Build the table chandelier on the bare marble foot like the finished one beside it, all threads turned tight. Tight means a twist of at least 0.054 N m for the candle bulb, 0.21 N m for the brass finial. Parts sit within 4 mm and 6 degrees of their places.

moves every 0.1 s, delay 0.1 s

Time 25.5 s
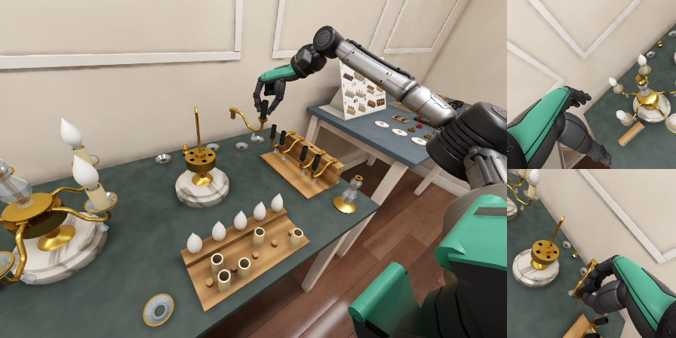C539 R514559392490599504411489544011t515535624i524562625m507560625r490543556l479540554e589532315 L366513277500600500538500407096t515512623i521394624m504394625r487393622l472396602e383526199 E466532

R486512495500471499500e475499514
R486513495500472499500
R485514495500472500500
R486515495500472500500
R488514496500476500500
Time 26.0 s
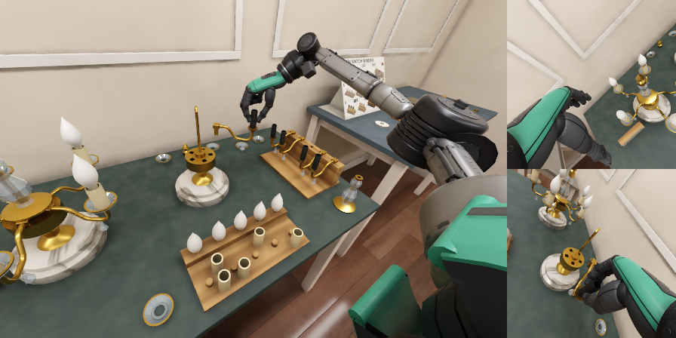C539 R507566389490600498401490495011t515535624i524562625m507560625r490543556l479540554e576533322 L366512277500600500538500407096t515512623i521394624m504394625r487393622l472396602e383526199 E466532

R490512496500480499500
R493510497500486499500
R496508498501491500500
R499504499501496500500
hold
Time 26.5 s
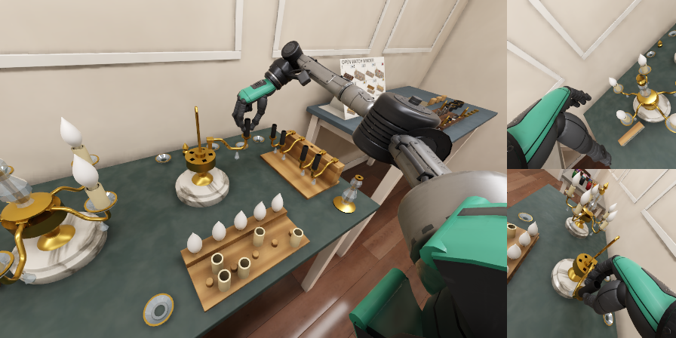C539 R503572388492600496406491467011t515535624i524562625m507560625r490543556l479540554e562535326 L366512277500600500538500407096t515512623i521394624m504394625r487393622l472396602e384526199 E466532

R500499500
hold
R500500500
R500505500
R500510500501500499500
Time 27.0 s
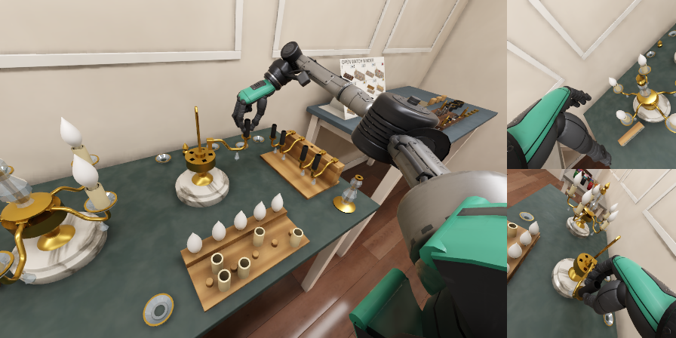C539 R503572388492600496406491467011t515535624i524562625m507560625r490543556l479540554e562535326 L366512277500600500538500407096t515512623i521394624m504394625r487393622l472396602e383526199 E466532

R500510500
R500507500
R500504500
R500503500
R500503500
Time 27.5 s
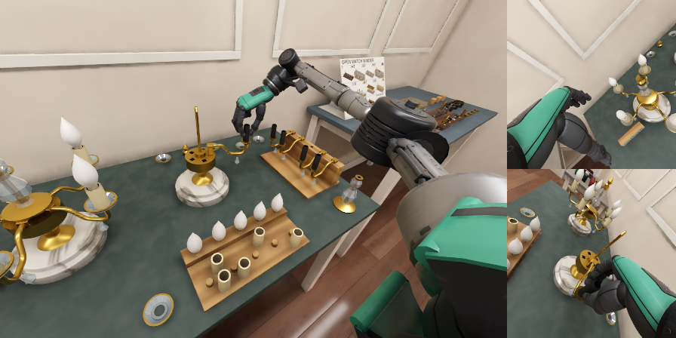C539 R503577388493600497406493467011t515535624i524562625m507560625r490543556l479540554e562536326 L366512277500600500538500407096t515512623i521394624m504394625r487393622l472396602e383526199 E466532

R500504500
hold
hold
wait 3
R501503499
R500506499500501500500
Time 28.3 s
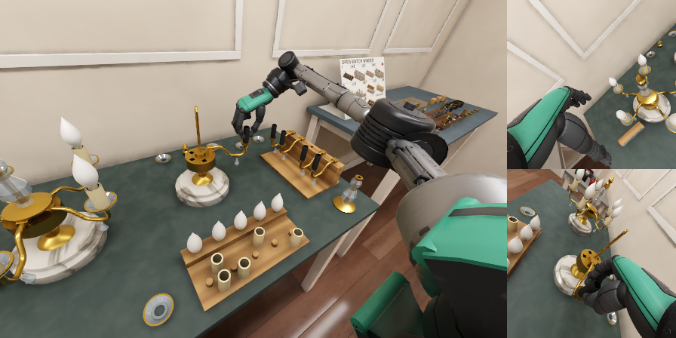C539 R503578388493600497406493467011t515535624i524562625m507560625r490543556l479540554e562537326 L366512277500600500538500407096t515512623i521394624m504394625r487393622l472396602e383526199 E466532

R500509500
R500509500
R500508500
R500506499
R500503499
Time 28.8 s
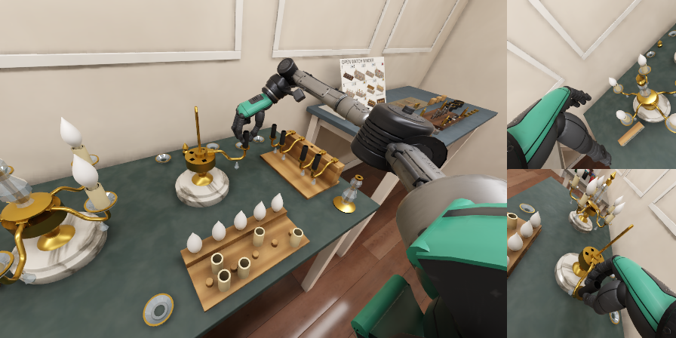C539 R503582388493600497406493468011t515535624i524562625m507560625r490543556l479540554e563539326 L366512277500600500538500407096t515512623i521394624m504394625r487393622l472396602e383526199 E466532

hold
R500500500
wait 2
Rt500511497i499494498m500495498l500499501
R500498500t500504499i500498499m500498499
R500497500t500499500i500501500m500501500l500501500
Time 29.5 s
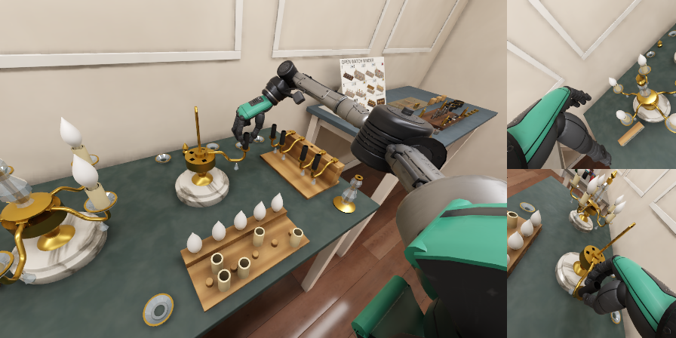C539 R503584388493600497406493468011t515535624i524562625m507560625r490543556l479539554e563539326 L366512277500600500538500407096t515512623i521394624m504394625r487393622l472396602e383526199 E466532

R500495500t500499500i500501500m500501500l500501499
R500488499t500498500i500502500m500502500e501493500
R501479499500501500500t500498500i500502500m500502500l501500500e501488501
R503468501500505500500t500494500i500506500m500506500r500499502l501500501
R505463503500511500500t500489500i500511500m500511500r500500503l501499502
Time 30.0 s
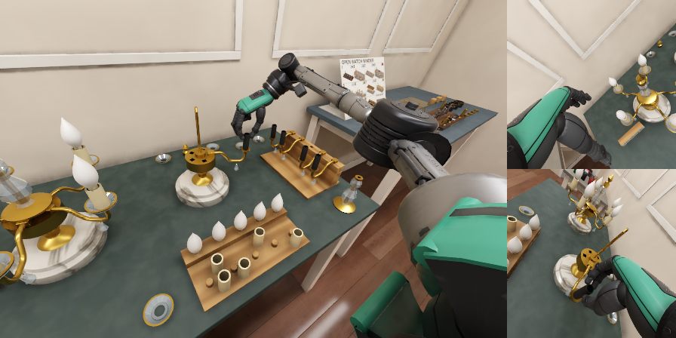C539 R503578388493600497405493469018t515531625i524565625m507563625r490543556l478540554e563537326 L366513277500600500538500407096t515512623i521394624m504394625r487393622l472396602e383526199 E466532

R509470506500521499500t500489500m500510500r500500504l501498503
R513483509499531499500i500504500r500500504
R515494511499536499500r500500504l500500502
R515499511500536500500r500497504
R514502511500536500500r500498504l500500501e530497486
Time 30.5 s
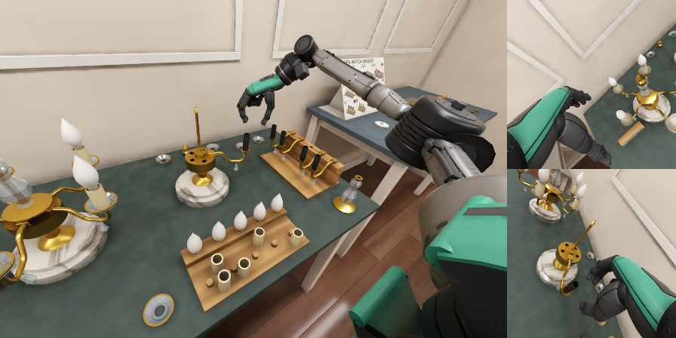C539 R508567392494600499401494509040t515520625i524575625m507574625r490542562l479538557e575534322 L366513277500600500538500407096t515512623i521394624m504394625r487393622l472396602e383526199 E466532

R514503511500536499500l500500501
R514504511499536499500l500500501
R514505511499536500500
R515506512499537500500l501501501
R515506512499537499500
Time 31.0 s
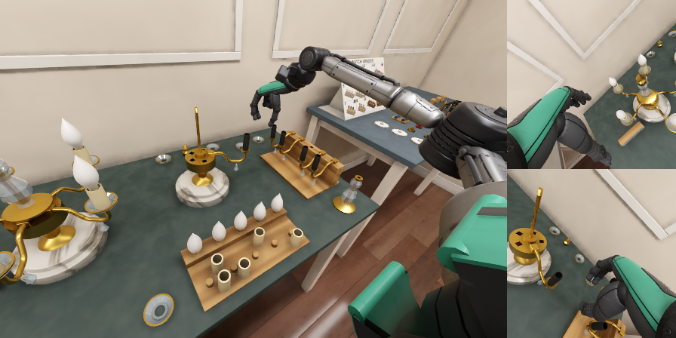C539 R516570399496600502430496571040t515519625i524574625m507574625r490540566l478538559e587533316 L366513277500600500538500407096t515512623i521394624m504394625r487393622l472396602e383526199 E466532

R514507512499536499500
R514508511499536499500
R514508512499537500500e492496505
R514509512499537500500
R514508512499536499500
